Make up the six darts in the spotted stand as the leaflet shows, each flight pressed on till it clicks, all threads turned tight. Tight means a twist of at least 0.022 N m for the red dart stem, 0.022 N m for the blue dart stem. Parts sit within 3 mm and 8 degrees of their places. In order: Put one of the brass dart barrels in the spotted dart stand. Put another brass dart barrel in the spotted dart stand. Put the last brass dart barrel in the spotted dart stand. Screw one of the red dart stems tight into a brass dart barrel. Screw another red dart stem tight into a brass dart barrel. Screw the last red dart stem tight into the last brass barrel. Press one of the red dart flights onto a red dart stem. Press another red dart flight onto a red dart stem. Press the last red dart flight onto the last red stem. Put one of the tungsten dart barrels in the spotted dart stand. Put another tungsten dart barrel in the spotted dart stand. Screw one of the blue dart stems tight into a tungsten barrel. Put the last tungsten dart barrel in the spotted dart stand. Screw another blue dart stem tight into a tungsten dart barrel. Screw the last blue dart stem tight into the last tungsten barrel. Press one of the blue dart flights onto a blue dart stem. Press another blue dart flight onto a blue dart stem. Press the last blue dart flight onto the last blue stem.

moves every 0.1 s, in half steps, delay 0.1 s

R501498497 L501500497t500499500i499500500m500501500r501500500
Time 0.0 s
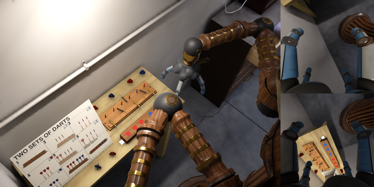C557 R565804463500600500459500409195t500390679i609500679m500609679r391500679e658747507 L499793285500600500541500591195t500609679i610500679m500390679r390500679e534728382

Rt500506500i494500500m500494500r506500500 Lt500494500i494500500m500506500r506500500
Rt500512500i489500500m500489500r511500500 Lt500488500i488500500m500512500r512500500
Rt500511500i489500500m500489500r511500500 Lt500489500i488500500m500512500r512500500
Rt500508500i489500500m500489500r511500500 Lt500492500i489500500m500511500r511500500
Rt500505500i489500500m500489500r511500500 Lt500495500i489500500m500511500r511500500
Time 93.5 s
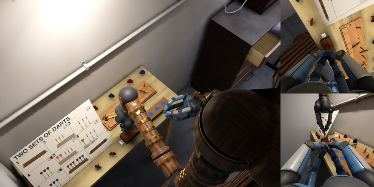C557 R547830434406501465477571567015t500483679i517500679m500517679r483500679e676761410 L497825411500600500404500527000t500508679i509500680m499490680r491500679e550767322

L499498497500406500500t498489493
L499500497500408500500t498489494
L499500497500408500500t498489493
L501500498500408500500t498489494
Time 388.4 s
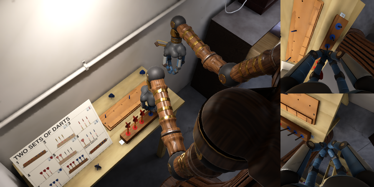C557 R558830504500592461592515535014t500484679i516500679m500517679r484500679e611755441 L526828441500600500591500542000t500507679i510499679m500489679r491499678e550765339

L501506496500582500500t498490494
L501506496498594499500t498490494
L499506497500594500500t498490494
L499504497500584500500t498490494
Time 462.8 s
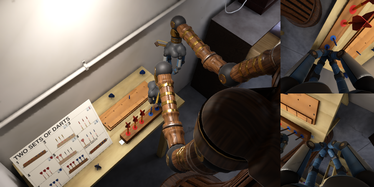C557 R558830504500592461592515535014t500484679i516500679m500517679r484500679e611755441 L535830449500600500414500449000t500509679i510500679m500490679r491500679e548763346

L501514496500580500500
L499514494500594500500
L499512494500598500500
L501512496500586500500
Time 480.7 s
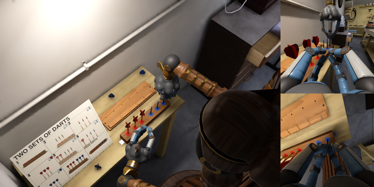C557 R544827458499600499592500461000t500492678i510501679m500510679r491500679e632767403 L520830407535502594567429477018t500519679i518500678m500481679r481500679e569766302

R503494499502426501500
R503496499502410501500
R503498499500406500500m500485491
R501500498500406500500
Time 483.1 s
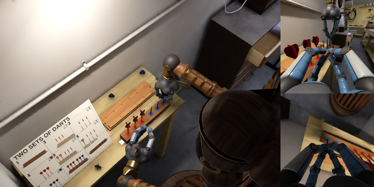C557 R544826458500600500417500444000t500492678i510501679m500510679r491500679e632767404 L520830407535502594567429477018t500519679i518500678m500481679r481500679e569766302

R503498499502408501500
R501498498502406501500
R501498498500406500500
R503498499500408500500
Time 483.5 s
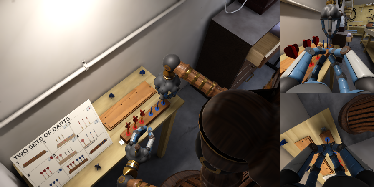C557 R544826458500600500474500403000t500492678i510501679m500510679r491500679e632767403 L520830407535502594567429477018t500519679i518500678m500481679r481500679e569766302

R503500499500408500500
R501500498502408501500i486500492m499485491
R501498498502406501500
R503502499500428500500
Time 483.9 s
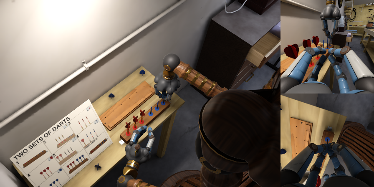C557 R544826458499600500543500410000t500492678i510500679m500510679r491500679e633767403 L520830407535502594567429477018t500519679i518500678m500481679r481500679e569766302

R503508499500466500500
R503510499500514500500
R503506499500560500500
R503506499500586500500
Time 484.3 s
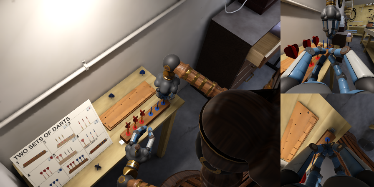C557 R544827458500600500554500416000t500492678i510500679m500510679r491500679e632767403 L520830407535502594567429477018t500519679i518500678m500481679r481500679e569766302

R501506498500594500500
R502506497500596500500
R504506498500596500500
R504506498500596500500
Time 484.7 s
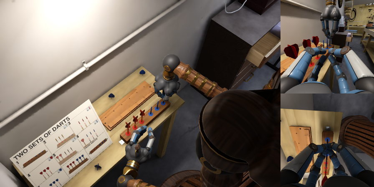C557 R544827458500600501487501401000t500492678i510500679m500510679r491500679e633767403 L520830407535502594567429477018t500519679i518500678m500481679r481500679e569766302

R503506499500596500500
R501506498500596500500
R501506498498596499500
R504506498498596499500
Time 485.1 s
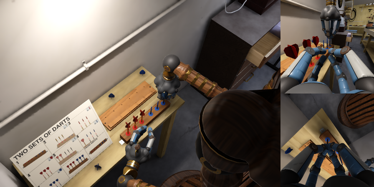C557 R544827458500600501425501434000t500492678i510500679m500510679r491500679e632767404 L520830407535502594567429477018t500519679i518500678m500481679r481500679e569766302

R504506498500596500500
R504506498500594500500
R504506498500594500500
R502506497500596500500
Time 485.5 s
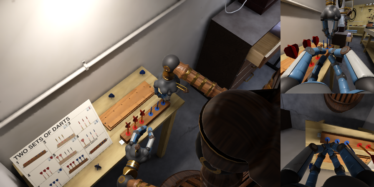C557 R544827458500600501400500499000t500492678i510500679m500510679r491500679e632767404 L520830407535502594567429477018t500519679i518500678m500481679r481500679e569766302

R502506497500596500500
R503506499499596502500
R503506499499596502500
R504506498498596499500
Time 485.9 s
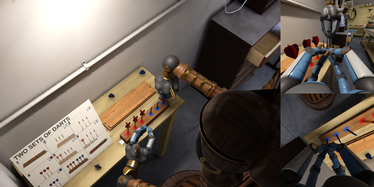C557 R544827458500600501424500565000t500492678i510500679m500510679r491500679e632767404 L520830407535502594567429477018t500519679i518500678m500481679r481500679e569766302

R504506498498596499500
R504506498500594500500
R504506498500594500500
R504506498499596502500
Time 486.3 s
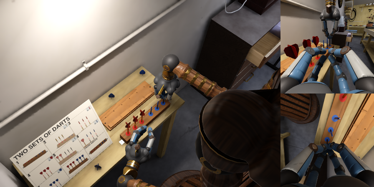C557 R544827458501600500485500599000t500492678i510500679m500510679r491500679e632767404 L520830407535502594567429477018t500519679i518500678m500481679r481500679e569766302

R504506498499596502500
R504506498500596500500
R502506497500596500500
R502506497500596500500
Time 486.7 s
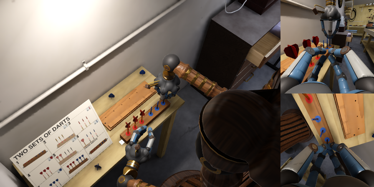C557 R544827458500600500554500584000t500492678i510500679m500510679r491500679e632767404 L520830407535502594567429477018t500519679i518500678m500481679r481500679e569766302

R504506498500596500500
R504506498499594502500
R504506498499594502500
R503506499500596500500
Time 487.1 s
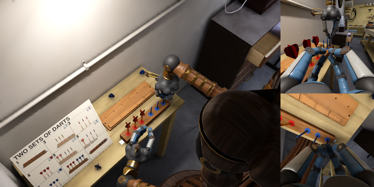C557 R544827458499600500596501529000t500492678i510500679m500510679r491500679e633767403 L520830407535502594567429477018t500519679i518500678m500481679r481500679e569766302

R501506498500596500500
R502506497500590500500
R504506498500556500500
R504506498500520500500
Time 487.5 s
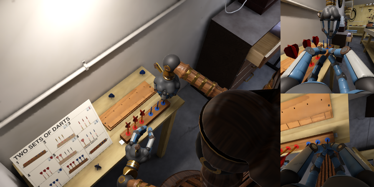C557 R544827458499600500592501462000t500492678i510500679m500510679r491500679e633767403 L520830407535502594567429477018t500519679i518500678m500481679r481500679e569766302

hold
hold
R503500499
R503494499500494500500
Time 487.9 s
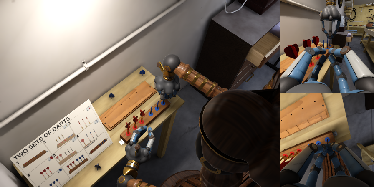C557 R544827458499600500592501461000t500492678i510500679m500510679r491500679e633767403 L520830407535502594567429477018t500519679i518500678m500481679r481500679e569766302

R501494498500462500500
R501496498500426500500
R503496499500410500500
R503498499500406500500
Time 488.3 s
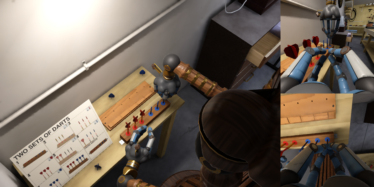C557 R544826458500600500600500506000t500492678i510500679m500510679r491500679e632767403 L520830407535502594567429477018t500519679i518500678m500481679r481500679e569766302

R501498498500406500500
R501500498500408500500
R503500499500408500500
R503498499500406500500t501510494i485502491m500485491
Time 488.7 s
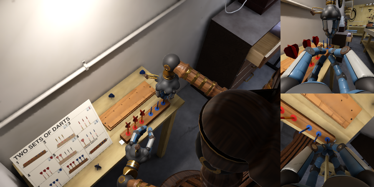C557 R544827458500600500571500570000t500492678i510500679m500510679r491500679e632767404 L520830407535502594567429477018t500519679i518500678m500481679r481500679e569766302

R501498498500406500500
R501500498500408500500
R501500498500408500500
R503498499500406500500
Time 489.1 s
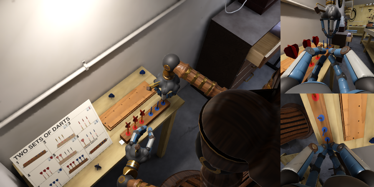C557 R544827458500600500508500600000t500492678i510501679m500510679r491500679e632767404 L520830407535502594567429477018t500519679i518500678m500481679r481500679e569766302

R503498499500406500500
R501500498500408500500
R501500498500408500500
R503498499500406500500
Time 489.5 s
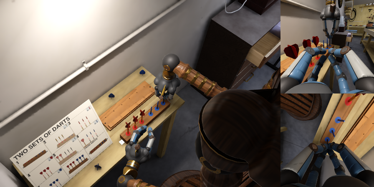C557 R544827458500600500440500580000t500492678i510501679m500510679r491500679e632767404 L520830407535502594567429477018t500519679i518500678m500481679r481500679e569766302

R503498499500406500500
R501498498500408500500
R501500498500408500500
R501500498500408500500
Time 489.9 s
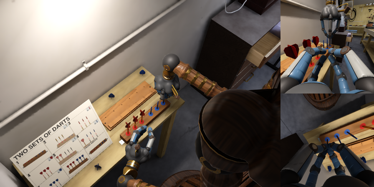C557 R544826458500600500402500522000t500492678i510501679m500510679r491500679e632767404 L520830407535502594567429477018t500519679i518500678m500481679r481500679e569766302

R503498499500406500500
R503498499500406500500
R501498498502408501500
R501498498502408501500
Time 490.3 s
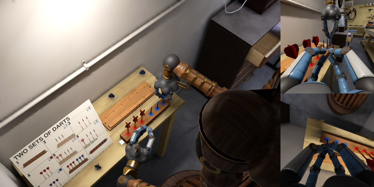C557 R544826458500600500417500445000t500492678i510501679m500510679r491500679e632767404 L520830407535502594567429477018t500519679i518500678m500481679r481500679e569766302

R503498499500406500500t501510494i485500491
R503500499500406500500
R501500498502408501500
R501498498502408501500
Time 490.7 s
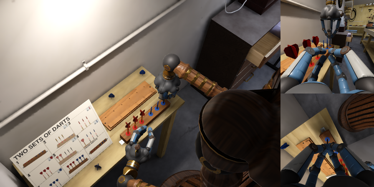C557 R544827458500600500465500406000t500492678i510500679m500510679r491500679e633767403 L520830407535502594567429477018t500519679i518500678m500481679r481500679e569766302

R503498499500406500500
R503498499500406500500
R501498498502408501500
R501498498502408501500
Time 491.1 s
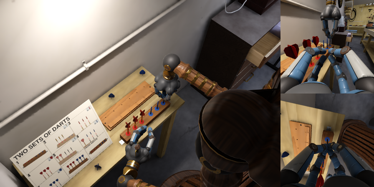C557 R544826458499600500535500406000t500492678i510500679m500510679r491500679e633767403 L520830407535502594567429477018t500519679i518500678m500481679r481500679e569766302

R503502499500428500500
R503510499500466500500
R503510499500514500500
R503506499500560500500
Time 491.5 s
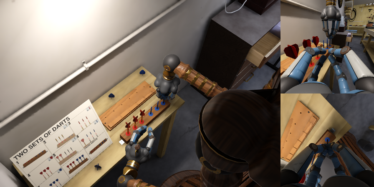C557 R544827458499600500559500419000t500492678i510500679m500510679r491500679e633767403 L520830407535502594567429477018t500519679i518500678m500481679r481500679e569766302

R503506499500586500500
R502506497500594500500
R502506497500596500500
R503506499500596500500
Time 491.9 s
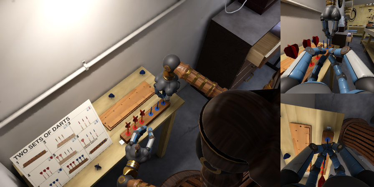C557 R544827458499600501496501400000t500492678i510500679m500510679r491500679e633767403 L520830407535502594567429477018t500519679i518500678m500481679r481500679e569766302

R504506498500596500500
R504506498498596499500
R502506497498596499500
R501506498500596500500
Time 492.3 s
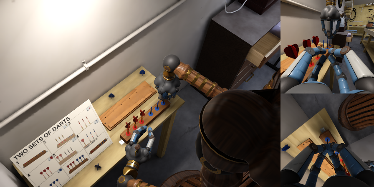C557 R544827458500600501431500428000t500492678i510500679m500510679r491500679e632767403 L520830407535502594567429477018t500519679i518500678m500481679r481500679e569766302

R503506499500596500500
R504506498500596500500
R504506498498594499500
R502506497498594499500
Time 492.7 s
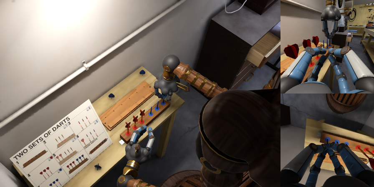C557 R544827458500600501400500491000t500492678i510500679m500510679r491500679e632767404 L520830407535502594567429477018t500519679i518500678m500481679r481500679e569766302

R503506499500596500500
R504506498500596500500
R504506498500596500500
R502506497500596500500
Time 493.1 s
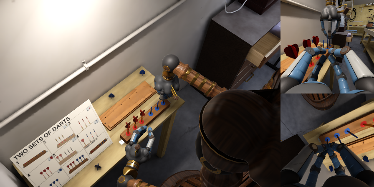C557 R544827458501600501419500558000t500492678i510500679m500510679r491500679e632767404 L520830407535502594567429477018t500519679i518500678m500481679r481500679e569766302

R502506497499594502500
R504506498499594502500
R504506498498596499500
R504506498498596499500
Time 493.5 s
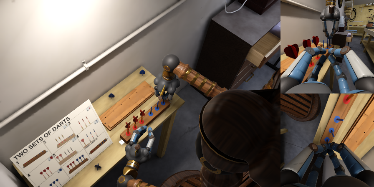C557 R544827458501600500477500597000t500492678i510500679m500510679r491500679e632767404 L520830407535502594567429477018t500519679i518500678m500481679r481500679e569766302

R504506498500596500500
R504506498500596500500
R504506498500596500500
R504506498499594502500
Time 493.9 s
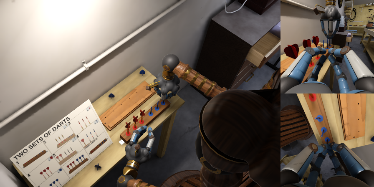C557 R544827458501600500546500589000t500492678i510500679m500510679r491500679e632767404 L520830407535502594567429477018t500519679i518500678m500481679r481500679e569766302

R504506498499594502500
R504506498500596500500
R504506498500596500500
R502506497500596500500
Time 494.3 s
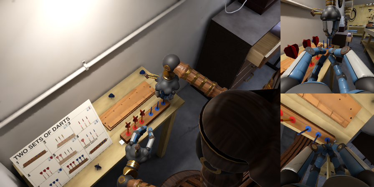C557 R544827458500600500593501537000t500492678i510500679m500510679r491500679e632767404 L520830407535502594567429477018t500519679i518500678m500481679r481500679e569766302

R503506499500596500500
R503506499500596500500
R504506498500588500500
R504506498500556500500
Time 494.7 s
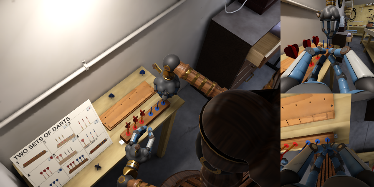C557 R544827458499600500595501469000t500492678i510500679m500510679r491500679e633767403 L520830407535502594567429477018t500519679i518500678m500481679r481500679e569766302

hold
Rt501510494i485502491r515502491
hold
hold
R504500498
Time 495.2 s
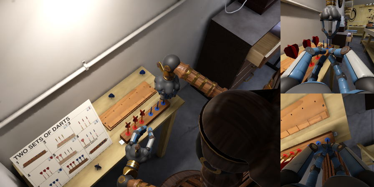C557 R544827458499600500592501461000t500492678i510501679m500510679r491500679e633767403 L520830407535502594567429477018t500519679i518500678m500481679r481500679e569766302

R504494498500496500500
R501494498500462500500
R500494500500426500500
R503498499500410500500
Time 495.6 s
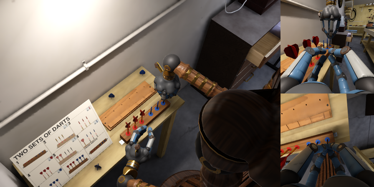C557 R544827458500600500599500489000t500492678i510501679m500510679r491500679e632767404 L520830407535502594567429477018t500519679i518500678m500481679r481500679e569766302

R503498499500406500500
R501498498500406500500
R501498498500406500500
R503500499500408500500
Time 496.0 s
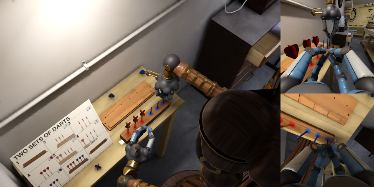C557 R544826458500600500582500557000t500492678i510501679m500510679r491500679e632767404 L520830407535502594567429477018t500519679i518500678m500481679r481500679e569766302

R503500499500408500500
R501500498500406500500
R501498498500406500500
R503498499500408500500
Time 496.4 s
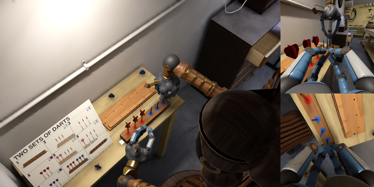C557 R544827458500600500525500597000t500492678i510501679m500510679r491500679e632767404 L520830407535502594567429477018t500519679i518500678m500481679r481500679e569766302

R503498499500408500500
R501500498500408500500
R501500498500408500500
R503498499500406500500
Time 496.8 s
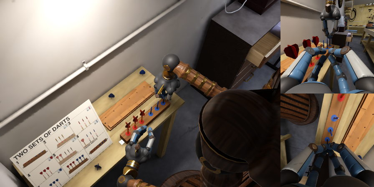C557 R544827458500600500456500590000t500492678i510501679m500510679r491500679e632767404 L520830407535502594567429477018t500519679i518500678m500481679r481500679e569766302

R503498499500406500500
R501500498500408500500
R501500498500408500500
R501498498500406500500
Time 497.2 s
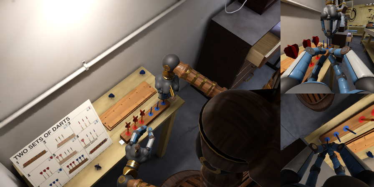C557 R544827458500600500408500539000t500492678i510501679m500510679r491500679e632767404 L520830407535502594567429477018t500519679i518500678m500481679r481500679e569766302

R503498499500406500500
R503498499500408500500
R501498498500408500500
R501500498500406500500
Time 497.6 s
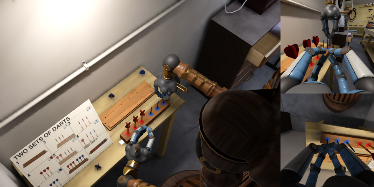C557 R544827458500600500405500469000t500492678i510501679m500510679r491500679e632767404 L520830407535502594567429477018t500519679i518500678m500481679r481500679e569766302

R503500499502406501500
R503498499502408501500
R501498498500408500500
R501498498500406500500
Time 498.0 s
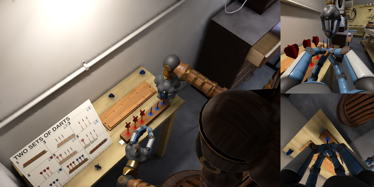C557 R544827458500600500449500414000t500492678i510501679m500510679r491500679e632767404 L520830407535502594567429477018t500519679i518500678m500481679r481500679e569766302

R503498499502406501500
R503498499502408501500t501509494i485500491r515503491
R501498498500408500500
R501498498500406500500
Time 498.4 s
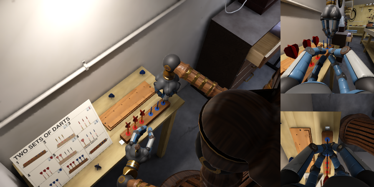C557 R544827458500600500518500402000t500492678i510500679m500510679r491500679e633767404 L520830407535502594567429477018t500519679i518500678m500481679r481500679e569766302

R503500499502406501500
R503504499502428501500
R501508498500468500500
R501508498500514500500
